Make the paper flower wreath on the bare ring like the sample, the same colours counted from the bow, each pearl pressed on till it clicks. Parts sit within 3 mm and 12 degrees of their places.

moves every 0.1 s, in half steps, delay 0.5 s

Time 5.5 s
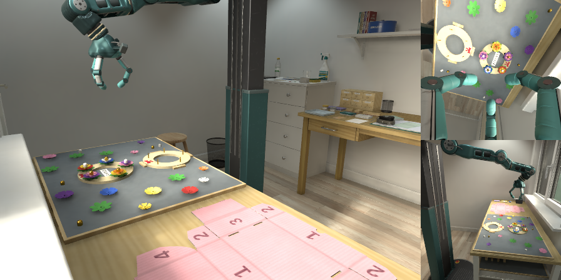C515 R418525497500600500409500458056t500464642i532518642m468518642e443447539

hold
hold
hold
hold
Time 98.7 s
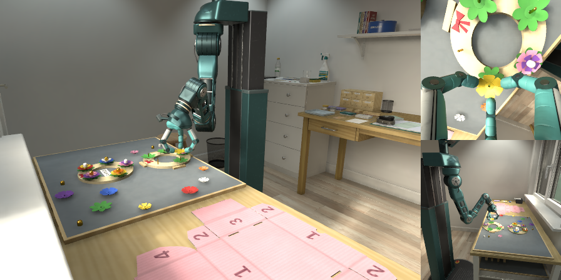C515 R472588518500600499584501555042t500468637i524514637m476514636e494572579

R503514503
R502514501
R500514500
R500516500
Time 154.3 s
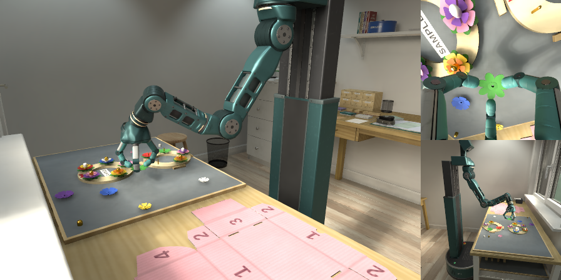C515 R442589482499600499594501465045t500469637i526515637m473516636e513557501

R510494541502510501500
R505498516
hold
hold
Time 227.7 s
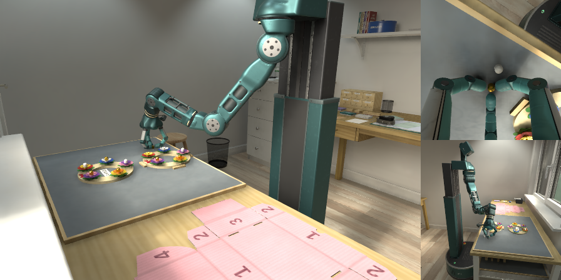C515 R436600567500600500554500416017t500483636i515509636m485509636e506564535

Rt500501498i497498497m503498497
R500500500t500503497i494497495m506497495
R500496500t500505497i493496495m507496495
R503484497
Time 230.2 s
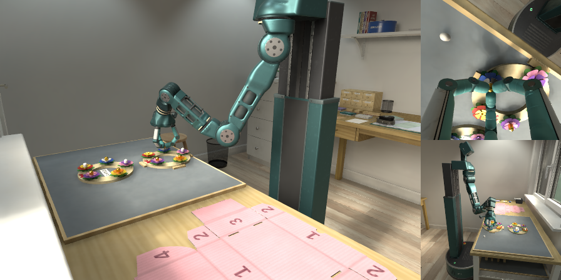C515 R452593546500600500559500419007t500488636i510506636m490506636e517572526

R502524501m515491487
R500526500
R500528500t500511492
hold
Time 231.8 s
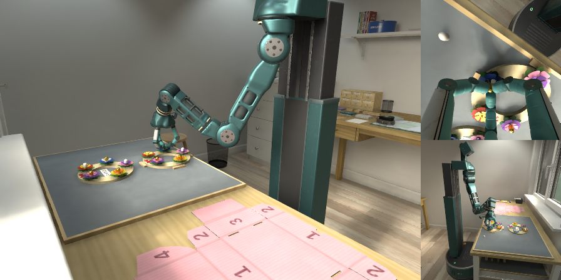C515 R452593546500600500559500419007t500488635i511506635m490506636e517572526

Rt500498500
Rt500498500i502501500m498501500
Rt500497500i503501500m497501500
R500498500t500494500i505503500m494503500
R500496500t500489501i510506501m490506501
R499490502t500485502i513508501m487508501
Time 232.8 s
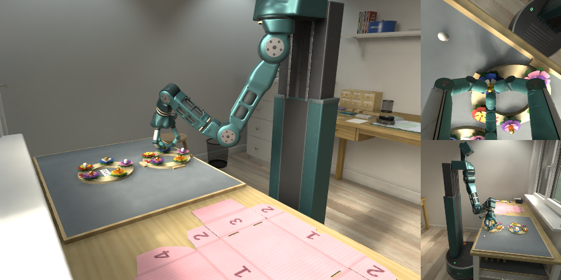C515 R452593546500600500559500419017t500482636i514508636m486508636e518572526

R467500592500506500500t500500499
R469504591500506500500
R475504574
R482504551499504502500
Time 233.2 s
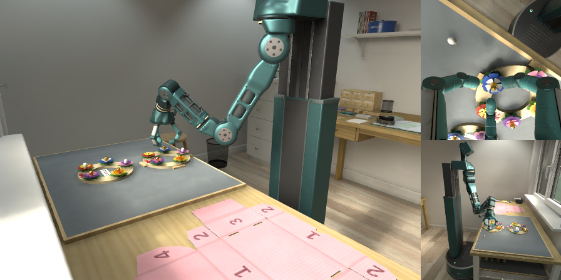C515 R451590550500600500558500419044t500469637i526515637m474515637e515571527

R490502526
R497500510
R502500501502500501500
hold
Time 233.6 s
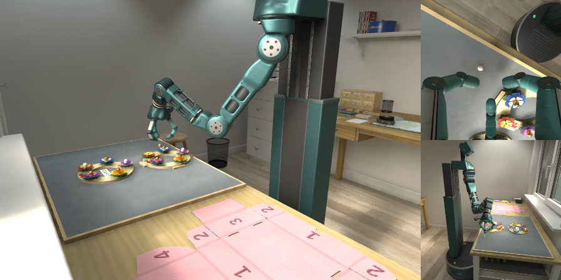C515 R445590568501600499555499416044t500469636i526515637m474515637e509566535

R500502500t500504500i497498500m503498500
R499516502t500509500i493496500m508496500
R501532504t500503500i497498500m503498500
R503540505t500504498i495497497m505497497
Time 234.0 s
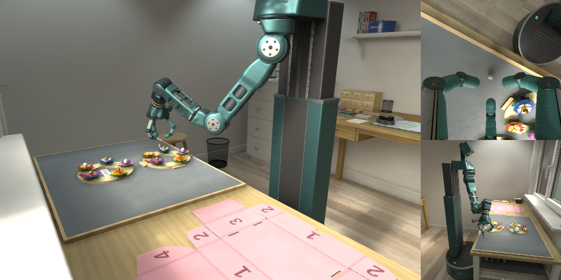C515 R443590573500600499554499416044t500469636i527515637m474515637e507564539

R501536503t500499500i498499500m502499500
R502526501t500503500i496498500m504498500
R500516500t500503501m503498501
R500510500t500504500i496498500m503498500
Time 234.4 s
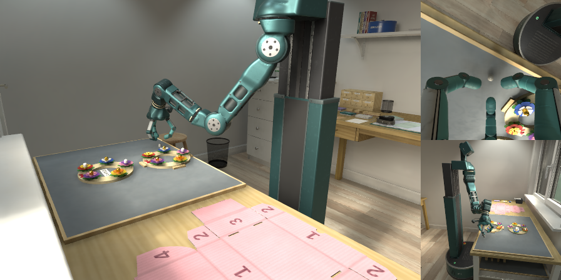C515 R443592573500600500554500416035t500475636i523513637m478513637e507564538

Rt500504500
Rt500502499i496497498m504497498
Rt500507496i490494493m511494493
Rt500499500i499500500m501500500
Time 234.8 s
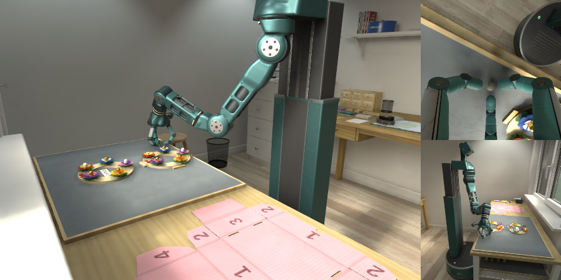C515 R443599574500600500554500416029t500476636i520511636m481511636e510566538

Rt500503499i496498498m504498498
Rt500497503i504502504m496502504
Rt500503502i499499503m502499503
Rt500504502i499499503
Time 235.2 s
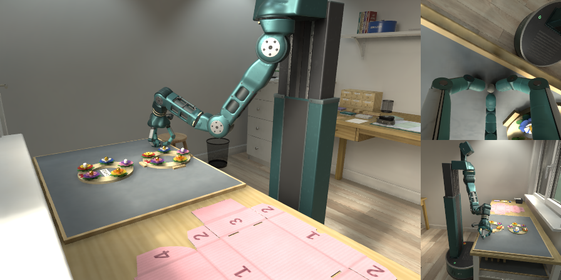C515 R443600574500600500554500416020t500480636i516509635m485509635e510566538

Rt500505500i497498501m503498501
Rt500505500i496497500m505497500
Rt500500499i499500500m502499500
Rt500502499i497499498m503498498
Rt500504497i495497495m505497495
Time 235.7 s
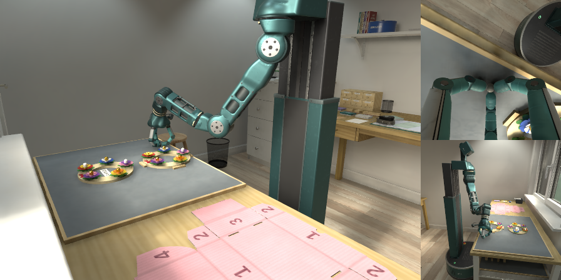C515 R443600574500600500554500416014t500483637i513507636m488507636e510566538

Rt500506496i493496494m507496494
hold
R500496500
R499490497t500504497
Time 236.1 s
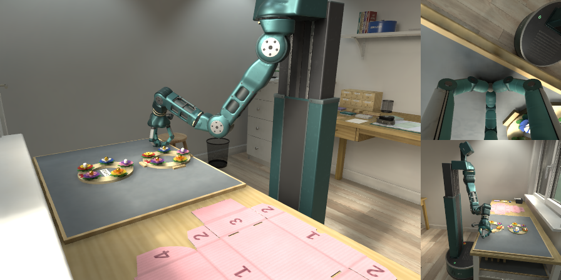C515 R443600574500600500554500416009t500486637i511506637m490506638e510566538

R498480493
R497470476500496500500
R496460453500492500500
R494462427500488500500
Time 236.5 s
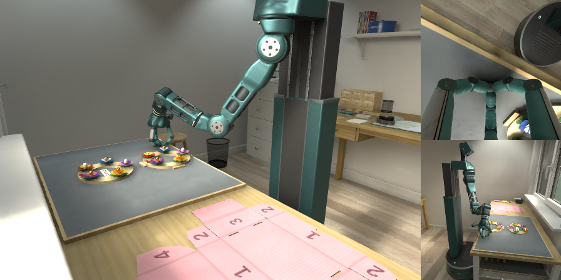C515 R443600574500600500554500416007t500487636i511506636m491505636e510566538

R493472410500486500500
R491484401501486498500
R492490399501484498500
R491494401498484499500
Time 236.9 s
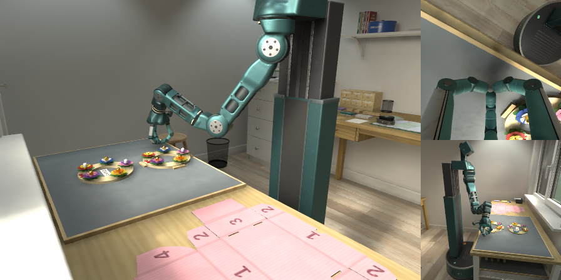C515 R443595571500600500555500416007t500487636i511506636m491505636e509566537

R493496401498486499500
R493494416498488499500
R495492436500490500500
R495492463500494500500
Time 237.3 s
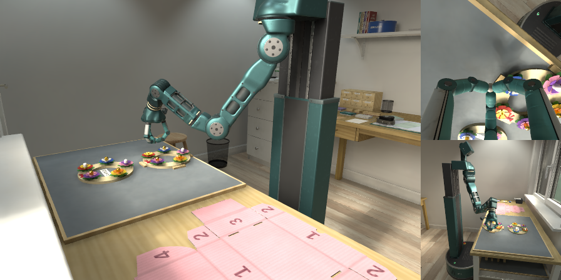C515 R441590552500600501563500422007t500487636i511506636m491505636e508566530

R498496485
hold
hold
R500502500
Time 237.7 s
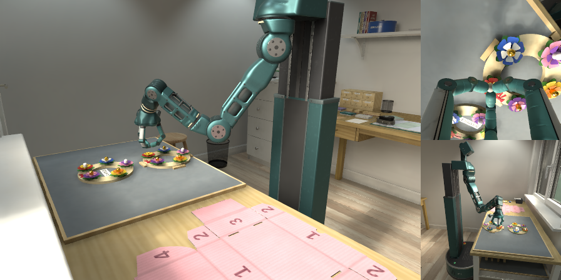C515 R440588533500600500570500429007t500487636i511506636m491505636e508566522

R501514498
R503528499
R503530499
R503522499
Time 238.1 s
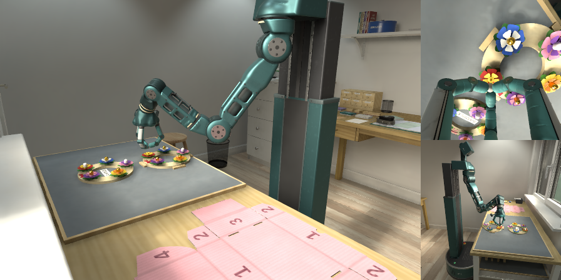C515 R439588530500600500572500430007t500487636i511506636m491505636e507566519

R500510500
R500504500
hold
hold
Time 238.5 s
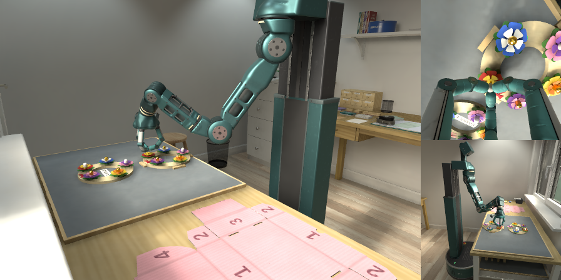C515 R440591529500600500572500430007t500487636i511506636m491505636e508567519

R500506500t500507495i490493492m510494492
R500512500t500511492i485491487m515491487
R502518501i485490487
R502524501i484490487m515491487
R500526500i485490487
R500528500t500512492
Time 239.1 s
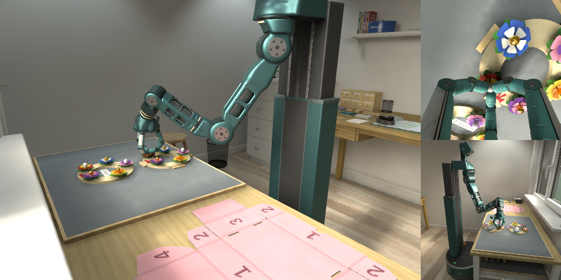C515 R440593529500600500572500430007t500487636i510506636m491505636e510568519

hold
R500524500
R500512500
R502502501
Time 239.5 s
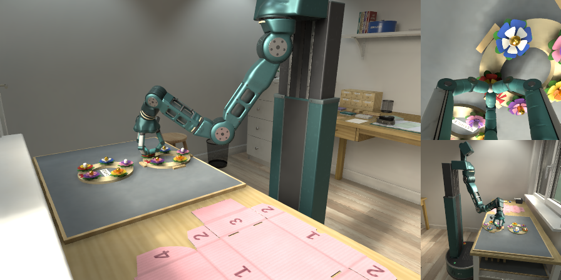C515 R440594529499600500572501430007t500487635i511506635m491505635e510568519

R502496501
R500494500
R500492500
hold
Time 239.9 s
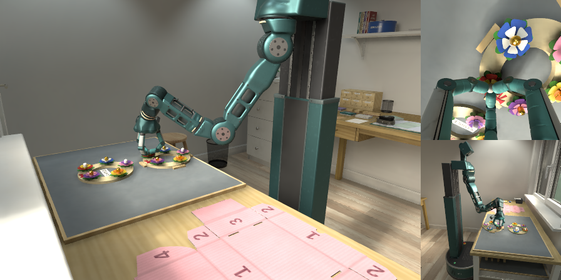C515 R440594529499600500572501430008t500487635i511506635m491505635e510568519

R500498500
R500500500
Rt500509494i488493490m512493490
R500502500t500503498i495497497m504497497
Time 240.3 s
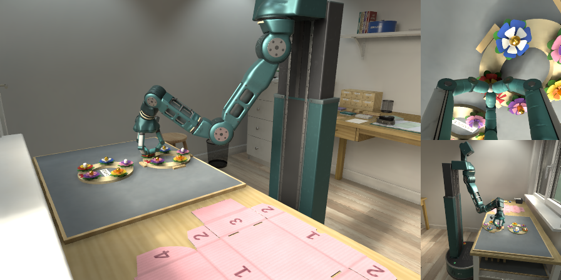C515 R440594529500600500572500430007t500487636i511506636m491505636e510568519

R500506500t500499500i501500500m499500500
Rt500498500i501501500
Rt500498500i502501500m498501500
Rt500497500i502501500m498501500
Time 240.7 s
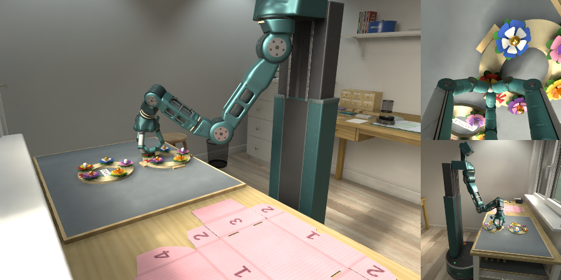C515 R440593529500600500572500430007t500487636i511506636m491505636e510568519

R500498500t500494500i505503500m493504500
R500496500t500489501i510506500m489507500
R500488500t500485502i514508500m485509500
R498474499t500485505i516509506m484509506
R492456500t500486510i515509511m485509511
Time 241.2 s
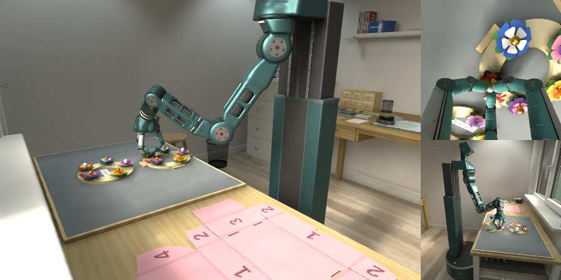C515 R440594529500600500572500430010t500485636i512507636m490506636e510568519

R483432501
R479414502
R476400503t500497502
R476396503t500499501
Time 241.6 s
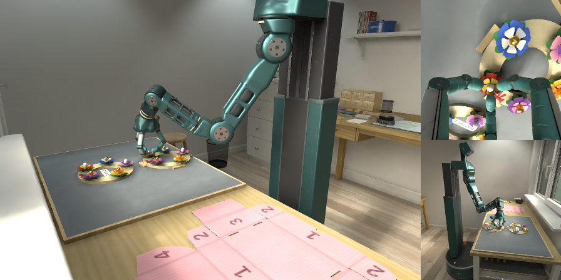C515 R440593529500600500572500430031t500474637i520512636m480512636e509568519

R479410502t500500499
R485436500t500502499
R494466500t500501499
Rt500499500
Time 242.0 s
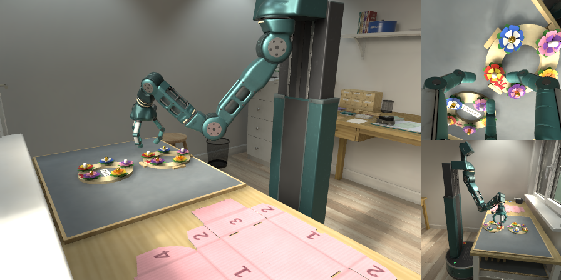C515 R437580530500600500572500430063t500461647i535520646m465520647e502562519

hold
hold
hold
hold
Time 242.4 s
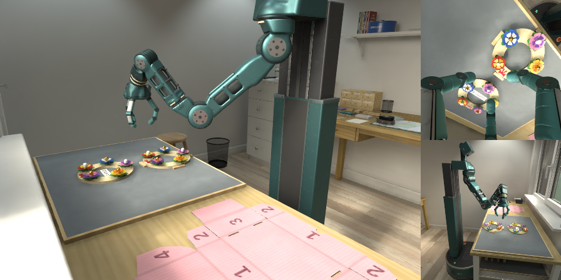C515 R432561530500600500572500430064t500461647i535520647m465520647e490552519

hold
hold
hold
hold
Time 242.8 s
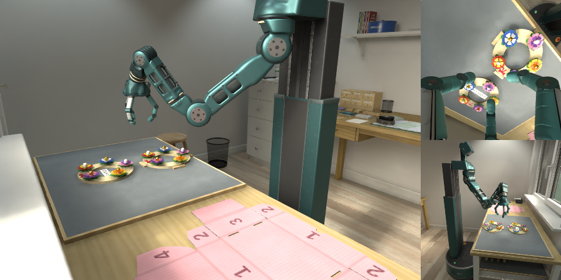C515 R432560530500600500572500430064t500460647i535520647m465520647e489551519

hold
hold
hold
hold
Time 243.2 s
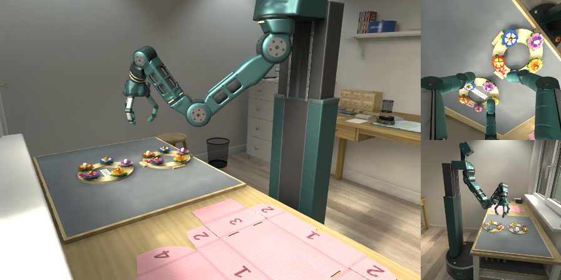C515 R432560530500600500572500430064t500460647i535520647m465520647e490551519

done
